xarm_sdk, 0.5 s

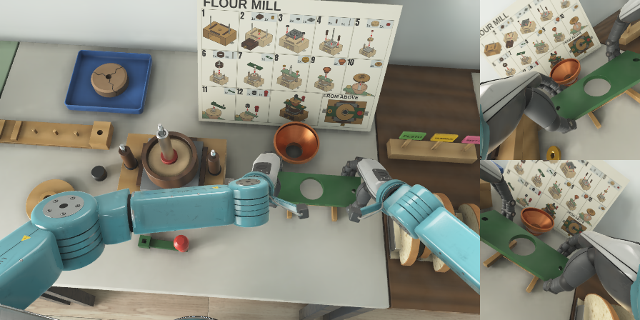R 456 -350 65, 0 21 -98, 100 1 0, 62, tips 15 7 125, 24 84 126, 6 84 125. L 455 -189 65, 0 -21 -98, -100 -1 0, 62, tips 15 -8 125, 24 -85 125, 7 -85 125. Base. Camera 119 -123 918, 42 1 -91, 6 -100 2
right.set_servo_cartesian([455.6, -350.5, 65.1, -180.0, -12.4, 90.5])
right.set_gripper_position(549)
right.move_thumb(15.0, 6.7, 124.8)
right.move_index(23.5, 83.8, 125.5)
right.move_middle(6.1, 83.6, 125.2)
left.set_servo_cartesian([454.9, -188.7, 64.6, -180.0, -12.3, -89.3])
left.set_gripper_position(548)
left.move_thumb(15.0, -8.2, 124.5)
left.move_index(24.2, -84.8, 125.2)
left.move_middle(6.6, -85.4, 125.2)
base.move(0.0, 0.0, 0.0)

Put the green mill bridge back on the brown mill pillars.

right.set_servo_cartesian([458.4, -327.3, 103.8, -179.9, -12.4, 90.5])
right.set_gripper_position(417)
right.move_thumb(16.3, 36.5, 120.8)
right.move_index(22.5, 69.2, 124.3)
right.move_middle(5.7, 68.7, 121.9)
left.set_servo_cartesian([457.8, -165.7, 103.8, -179.9, -12.3, -89.3])
left.set_gripper_position(416)
left.move_thumb(16.9, -39.1, 119.4)
left.move_index(22.9, -68.3, 123.4)
left.move_middle(5.5, -70.8, 122.3)
